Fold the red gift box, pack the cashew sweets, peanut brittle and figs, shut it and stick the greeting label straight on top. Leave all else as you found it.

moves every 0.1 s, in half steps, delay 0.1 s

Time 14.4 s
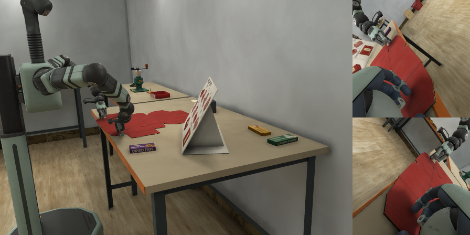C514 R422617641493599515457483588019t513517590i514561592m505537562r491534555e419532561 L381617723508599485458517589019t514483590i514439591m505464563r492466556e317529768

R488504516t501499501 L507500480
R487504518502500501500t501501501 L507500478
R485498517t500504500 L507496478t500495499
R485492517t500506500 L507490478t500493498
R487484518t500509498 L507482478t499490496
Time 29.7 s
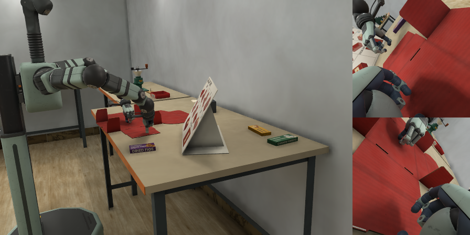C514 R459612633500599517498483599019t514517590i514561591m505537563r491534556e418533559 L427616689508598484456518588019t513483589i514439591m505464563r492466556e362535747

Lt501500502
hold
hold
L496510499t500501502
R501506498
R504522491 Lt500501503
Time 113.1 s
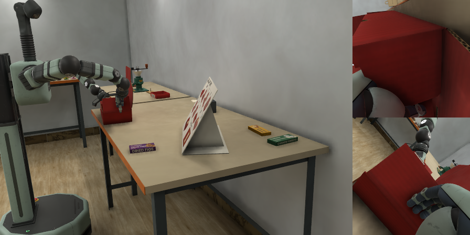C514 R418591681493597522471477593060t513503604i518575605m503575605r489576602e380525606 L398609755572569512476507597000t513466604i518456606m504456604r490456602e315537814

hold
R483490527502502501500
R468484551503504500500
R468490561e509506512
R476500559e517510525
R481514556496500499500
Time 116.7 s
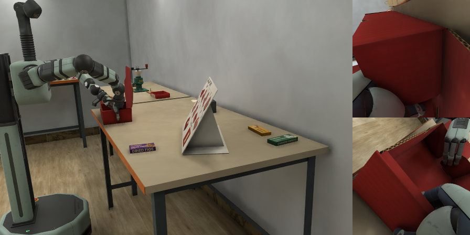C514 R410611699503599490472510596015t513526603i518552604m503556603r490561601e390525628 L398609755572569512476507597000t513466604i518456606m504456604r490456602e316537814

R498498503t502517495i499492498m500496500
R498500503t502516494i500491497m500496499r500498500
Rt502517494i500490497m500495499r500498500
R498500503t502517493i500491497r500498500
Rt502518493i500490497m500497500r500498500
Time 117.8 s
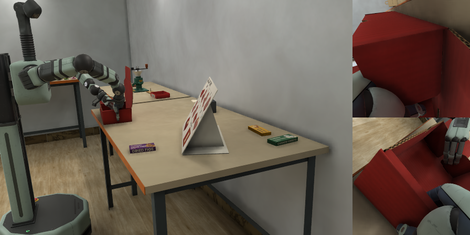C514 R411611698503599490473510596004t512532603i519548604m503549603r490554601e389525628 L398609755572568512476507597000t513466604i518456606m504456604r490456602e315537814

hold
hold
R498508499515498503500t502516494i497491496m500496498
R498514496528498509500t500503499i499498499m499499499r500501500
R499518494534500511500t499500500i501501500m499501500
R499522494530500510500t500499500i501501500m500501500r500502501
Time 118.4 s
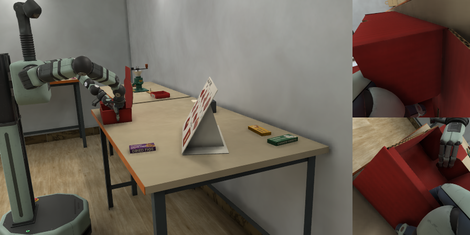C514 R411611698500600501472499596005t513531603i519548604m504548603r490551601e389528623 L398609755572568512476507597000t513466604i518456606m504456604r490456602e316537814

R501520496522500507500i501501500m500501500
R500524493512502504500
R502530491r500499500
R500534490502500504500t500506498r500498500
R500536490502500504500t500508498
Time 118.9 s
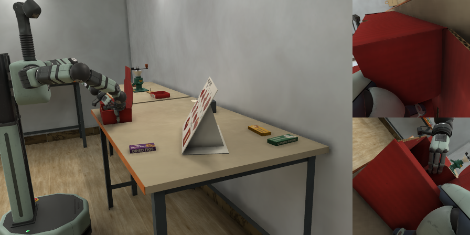C514 R410613699497598517472482594013t513524604i520550604m503550603r490552601e388535618 L398609756572568513476507597000t513466604i518456606m504456604r490456602e316537813

R501538488t500503500i497502501m500503502r500500501
Rt500507499i497500500m500502501r500497501
Rt501512497i497496499m500500501
Rt501514496m500498499
Rt499503500i500503501m500501501r500504500
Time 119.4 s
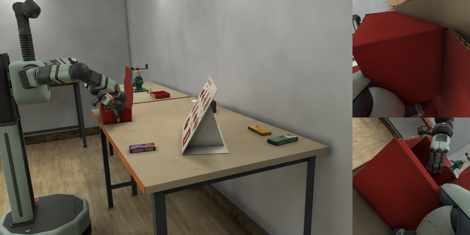C514 R411613700497598518471482594015t513524604i518549604m503552604r490549602e388535619 L398609756572568513476507597000t513466604i518456606m504456604r490456602e316537813

Ri501505501
Rt499504500i501505501
Rt500503499i500499500m500499500r500497500
Rt500502499i500495500m500495500r500494500
hold
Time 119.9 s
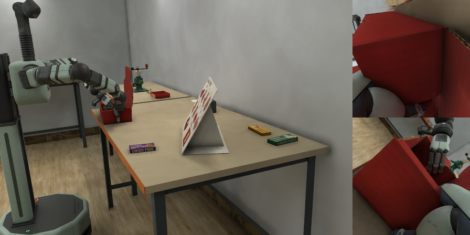C514 R411613700497598518471482594017t513523605i518553605m503552605r490552603e388535618 L398609756572568513476507597000t513466604i518456606m504456604r490456602e316537813

Rt500502500i500495500m500495500r500494500
Rt500501500i500495500m500494500r500494499
Ri500495500m500498500r500499499
Rt500509498i500496498m501498498r500497499
Rt502521493i499490495m501495496r501496498
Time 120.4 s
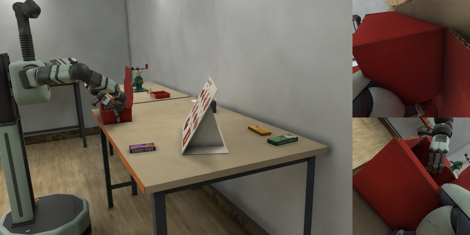C514 R411613700497598519471481594013t513521605i518547606m503546606r489546603e388535618 L398609756572568513476507597000t513466604i518456606m504456604r490456602e316537813

Rt503532487i498484492m501491495r501495498
Rt504533485i498483491r501494497
Rm500491496
Rt503533485i495484492r500495498
hold
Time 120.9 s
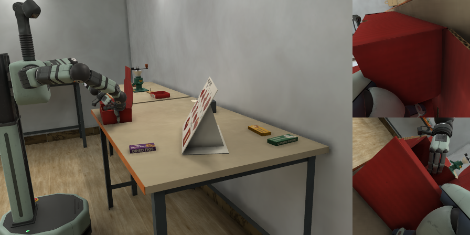C514 R411613700497598518471482594009t513524604i520545605m503545605r490546602e388535618 L398609756572568513476507597000t513466604i518456606m504456604r490456602e316537813

hold
hold
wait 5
R500524487495502504500
R498514489489502502500
R498504493486502499500
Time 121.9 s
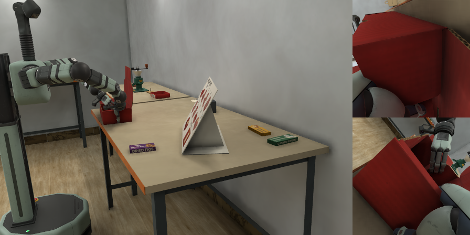C514 R411613699497599514472486595006t512526604i518544605m503545605r489545602e388534619 L398609755572568513476507597000t513466604i518456606m504456604r490456602e316537813

R498496496484502498500t504531486i498484493m501491496r501495498
R497496498488500499500i498482492m502490496
hold
R501498498
hold
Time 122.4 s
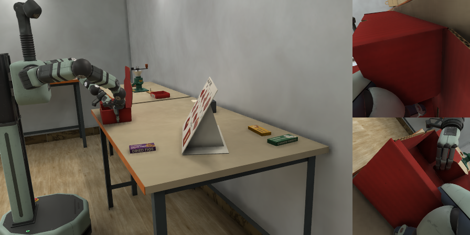C514 R410612699499600505471495596004t513528604i517543605m506544605r489544602e389530622 L398609755572568512477507597000t513466604i518456606m504456604r490456602e315537814

hold
R501508496506502502500t504531485i499482491m498490495e499518492
R502516494510502503500e498532486
R502518494510500503500e499528492
R503524492508502503500
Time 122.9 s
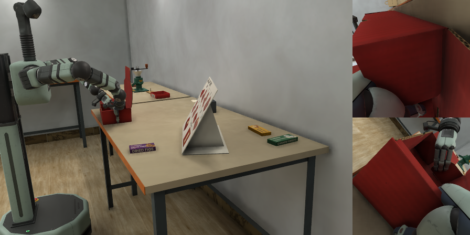C514 R410613699498599510472489595003t513527604i517542605m503543605r489543602e388533620 L398609755572568513476507597000t513466604i518456606m504456604r490456602e315537814

R504528491508502503500
R504532488506502505500
R504534488505502504500
hold
hold
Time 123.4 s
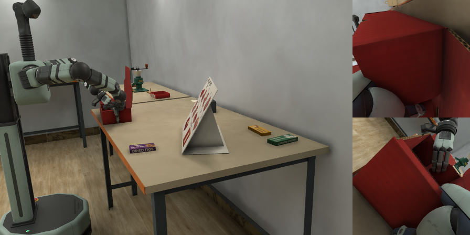C514 R410613699497599513471487595003t513525605i517541605m503542605r490542601e388534619 L398609756572568513476507597000t513466604i518456606m504456604r490456602e316537813

R504502498500500500500
hold
hold
hold
R500500500500500500500
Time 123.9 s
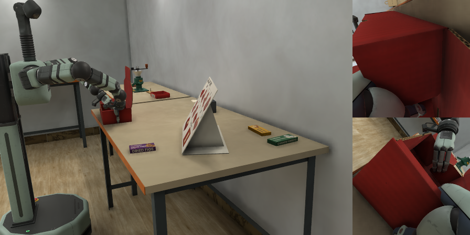C514 R410613699498599512471488595004t513526605i517542605m503542605r490543602e388533620 L398609755572568513476507597000t513466604i518456606m504456604r490456602e315537814

hold
hold
hold
hold
R500500500500500500500
hold
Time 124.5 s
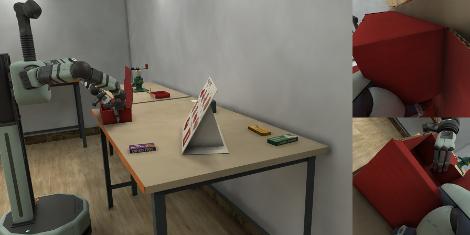C514 R410613699497599511471489595004t513526605i517542605m503542605r490543602e389533620 L398609755572568513476507597000t513466604i518456606m504456604r490456602e315537814

hold
hold
R502518494508502503500t502521493i499490495m501495497r500498499
R502532487514504505500t500504499i500498499m500499499r500499500
R503536485511504506500t500500499i500501500m500501500r500501500
R503538482506502505500t500501499i500502500
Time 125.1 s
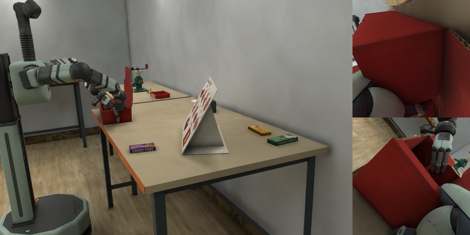C514 R410613700497599516471484594006t513523605i517541605m503542605r489542602e388535619 L397609756572568513476507597000t513466604i518456606m504456604r490456602e316537813

R504542481t500502499i500502500m500502500r500502500
R503544480t499502500i500502500m500502500r500502500
Rt499499499i500504500m500505500r500505500
Rt499499500i500508501m500508501r500508500
Rt498501500
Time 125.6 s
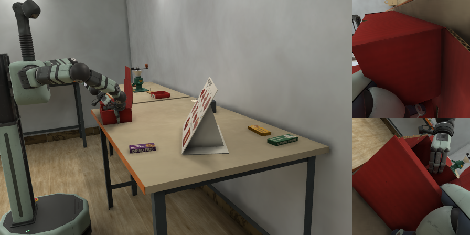C514 R411613700498598517471483594011t514522604i517545605m503545605r490545601e388535619 L397609756572568513476507597000t513466604i518456606m504456604r490456602e316537813

Rt498502500r500504501
Rt498503500m500502500
Rt498503500
R500544483504502505500t498504500
R503542485505500496500
R507540488508498489500t498504500
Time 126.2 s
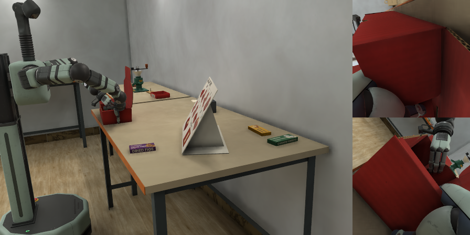C514 R411613699498598517471483594018t514522605i517552606m503552605r489552602e388535618 L397609755572568513476507597000t513466604i518456606m504456604r490456602e316537813

R510540490509498484500t496505500
R510542490510500483500
R507544488508500489500t492505499
hold
R502546487t492506498
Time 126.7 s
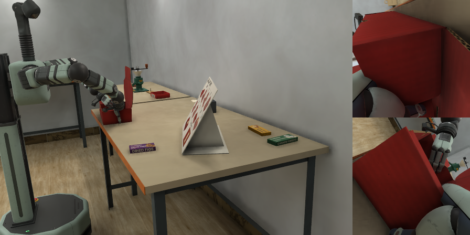C514 R413613700511597521468483593018t514521606i517552606m503552605r489552602e387535616 L397609755572568513476507597000t513466604i518456606m504456604r490456602e316537813

Rt494507498
Rt495508498
hold
Rt497509497
hold
Rt499508498i500497500m500498500r500498500
Rt501504500i500494500m500495500r500494500
Rt501503500i500494500m500495500
Ri500493500m500494500r500494500
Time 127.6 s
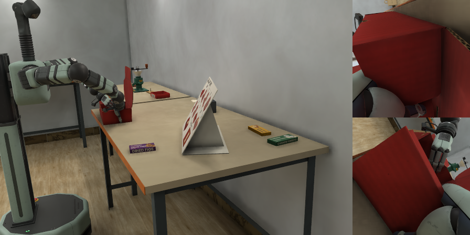C514 R413613700511597522468483593017t512521605i517549606m503550606r489550603e387535616 L397609755572568513476507597000t513466604i518456606m504456604r490456602e316537813

Ri500495499m500494499r500494500
Rt500506499m500498500
Rt501514497i500495498m500499499r500495499
Rt502524492i499491495m500497497
Rt504534486i499486493m501494496
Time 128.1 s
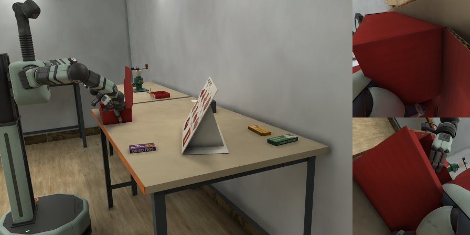C514 R413613700511597522468482593009t513521605i517541605m503544605r489541602e387535616 L397609755572568513476507597000t513466604i518456606m504456604r490456602e316537813

Rt504535484i499486492m501494496r501495498
Rt504535484i500486493
Rm500496498
hold
hold
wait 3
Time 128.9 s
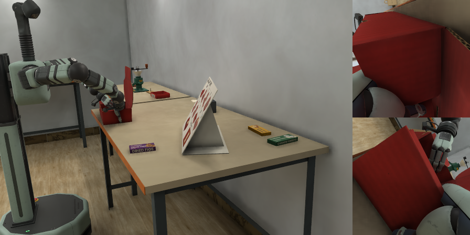C514 R413613700512597521468484593004t513523605i517539604m504541602r489540602e387534616 L397609755572568513476507597000t513466604i518456606m504456604r490456602e316537813

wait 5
R494540488500500510500t502519494i500493496m500498499r501498499
R490534487496500519500t500501500i500499500m500499500r500499500
R485528487495500524500t501499500i500501500m500501500r500501500
R485522487492500524500
R491512488492500514500t502500499i500500499m500501499r500501499
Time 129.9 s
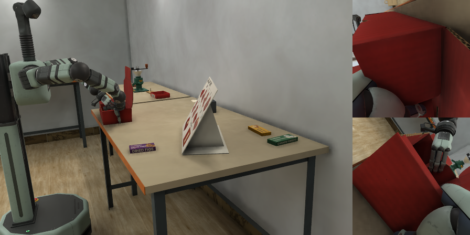C514 R411613699499599515471485594008t512521605i517542605m504542603r489542603e388534619 L397609755572568513476507597000t513466604i518456606m504456604r490456602e316537813

R496506489492500504500t501499500i500500499m500501500r500501499
R496502492494500501500t501495500i500504500m500505500r500505500
R498498493497500500500t500499500i500511500m500509501r501508499
R498496496497500500500t500502500i500511500m500510501r501512499
R498498499496500499500t500505500i501509500r501509499
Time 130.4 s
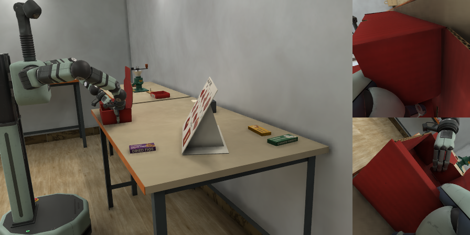C514 R411612697497599510471490595018t513519605i517550605m504550604r489549602e388532620 L397609755572568513476507597000t513466604i518456606m504456604r490456602e315537814

Ri501502500m500502501r500504500
R499500502t500503500
Rr500498501
Ri500499501
Rr500499500
hold
R500502500
R500504500
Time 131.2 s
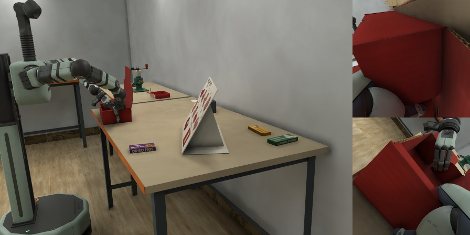C514 R410612697498600508471491595017t513524605i518554606m504554605r490554602e388531620 L397609755572568513476507597000t513466604i518456606m504456604r490456602e315537814

hold
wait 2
Rt500504500i500495500m499497500r500497500
Rt500505500i500493500m499495500r500495500
Rt500505500i500493499m500495500
Rt500505500i500493499m500495500r500495500
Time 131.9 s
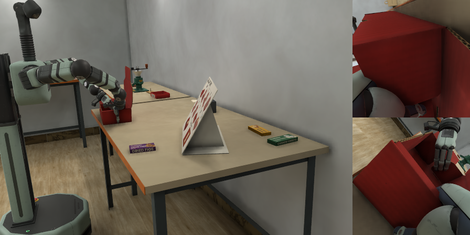C514 R410612697498600508471491595009t513528605i518549606m503550605r489550602e388531620 L397609755572568513476507597000t513466604i518456606m504456604r490456602e315537814

Rt500500499i500498499m500495500r500495500
Rm500495500r500495500
Rt500505499i500497499m500500499r500498500
Rt501510498i500495499m500500499
Rt501513497i499494498m500499498r500498499
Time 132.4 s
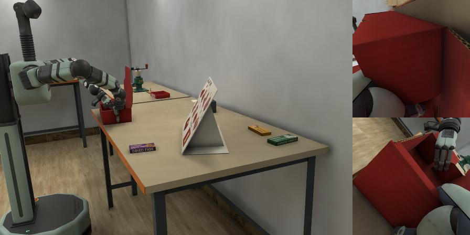C514 R410612697498600508471491595006t513528605i518547606m503547605r489547603e388531620 L397609755572568513476507597000t513466604i518456606m504456604r490456602e315537814

hold
Rt501510497i499494498
hold
Rr501497499
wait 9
R500510500506500502500
R500518497512500504500
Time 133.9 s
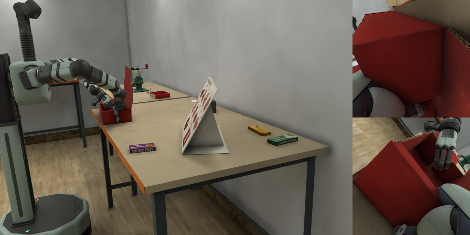C514 R410612697497599510471490595006t513528605i517546606m503547604r490546603e388531620 L397609755572568513476507597000t513466604i518456606m504456604r490456602e315537814

R501526496512500504500
R500532493509502504500 L501518506
R502538491506502505500
R501544488506500505500t500514496
R501546488
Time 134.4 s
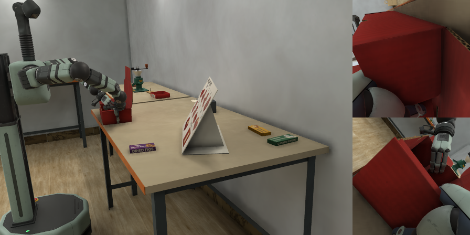C514 R410613698497599516470483594007t514525605i517544605m503546604r490544602e388534619 L397609755572568513476507597000t513466604i518456606m504456604r490456602e316537813

R501550488
hold
hold
hold
R500538487501502506500t500507498i500498499e499530492
R498526489496502505500t500499500i500499500
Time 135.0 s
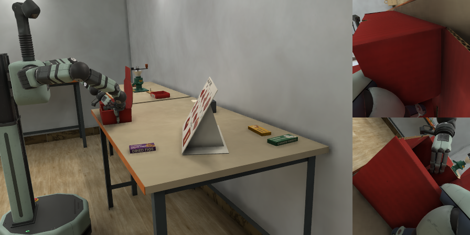C514 R411613698498599516470484594007t514525605i517544605m503546604r490544602e388534619 L397609755572568513476507597000t513466604i518456606m504456604r490456602e316537813

R497514490493500502500i500501500m500501500r500501500
R499504492488500499500r500501500
R498494496484502498500t500498500i500501499m500502500r500501500
R496486499481500496500t500498500i500500499r500500499
R497484500484500495500t500495500i500503499m500505500r500504500
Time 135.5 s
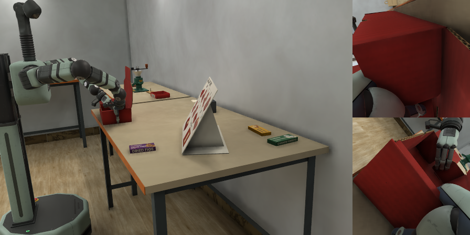C514 R410612697499600505471495596012t514524605i517548606m503548604r489547603e388531621 L397609755572568513476507597000t513466604i518456606m504456604r490456602e316537813

R499488502488500496500t500494499i500510499m500510500r500514500
R499492502492500497500t499496499i500512499m500511500r500513499
Rt499499499i500511499m500506500r500508499
R500500500t499501500m500502501r500501500
Ri500501500r500499500
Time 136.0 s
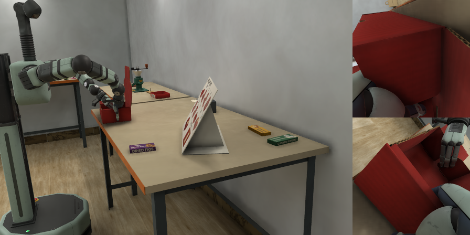C514 R410609697502600495471505596029t513518604i517561604m503560605r489560602e389526624 L397609755572568512477507597000t513466604i518456606m504456604r490456602e315537814

R500502500502500501500t500503500i500501501m501500500
R498502503506500502500t500506500i500498501r500496500
R496504505509500504500t500505500i500497501r500495500
R495506504509500504500t500504500i500496500r501500500
R499506502510502503500t500504500i500495500r500501500
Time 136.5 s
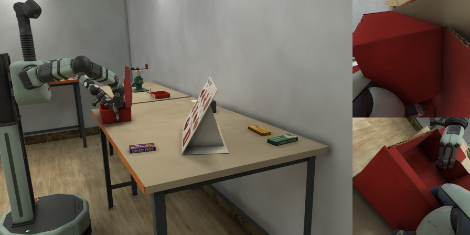C514 R410610697500600499471501596025t513524604i517561605m504561605r489558602e389527623 L397609755572568512477507597000t513466604i518456606m504456604r490456602e315537814

Ri500495500
R499502502t500501500i500499500r500499500
Rt500504498i500498499m500498499
Rt501509497i500496499m500497499r500498499
R499500502
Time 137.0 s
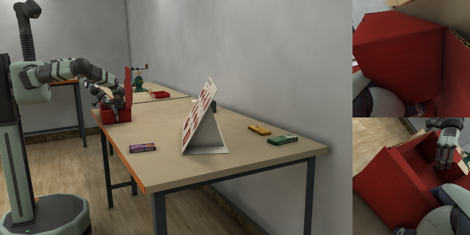C514 R410611698499600504472496596022t513525605i517559605m504560605r490559602e388529621 L397609755572568513476507597000t513466604i518456606m504456604r490456602e315537814

Ri500496499
Rm500499500
Ri500497499
hold
hold
hold
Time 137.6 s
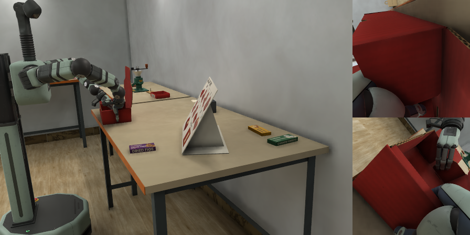C514 R410611697499600503472496596017t513528604i517556605m504557604r489557601e388529621 L398609755572568513476507597000t513466604i518456606m504456604r490456602e315537814

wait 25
R499498502t501510497i500495499m500498500
R500498500t501511497
R500500500502498501500t501511497i500495499
R500500500504498501500t501510497i500495499m500498500
hold
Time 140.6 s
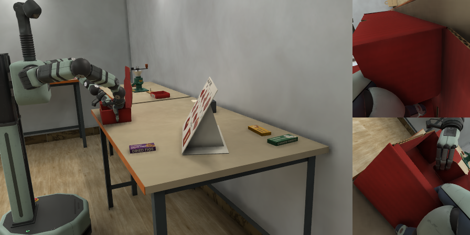C514 R410611697499600504471496596012t513531603i518554604m504556604r489557601e388529621 L398609755572568513477507597000t513466604i518456606m504456604r490456602e315537814

R499500502t501509497i500495499
Rm500499500
Rt501509497
Rm500499500
Rt501509497i499496499
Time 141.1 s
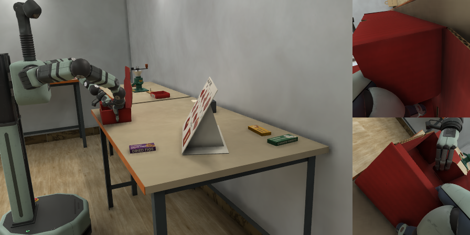C514 R410611696499600505471495596008t513532603i518552604m504554604r489557601e388529620 L398609755572568513476507597000t513466604i518456606m504456604r490456602e315537814

hold
Rt501509497m500499500
Ri500496499
R499498504500500500500
Rt501510497
Rm500499500
R498500503502500501500
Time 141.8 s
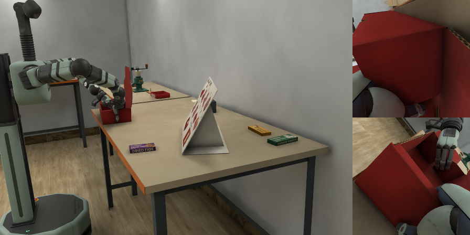C514 R410611696499600505471495596006t513533603i517551604m504552604r489557601e388529620 L398609755572568513476507597000t513466604i518456606m504456604r490456602e315537814

R498504503508500503500i500495499
R498510503515500503500
R498514503519500504500t501511496
R499520502518500506500
R499526502514500505500i500498499m500499500
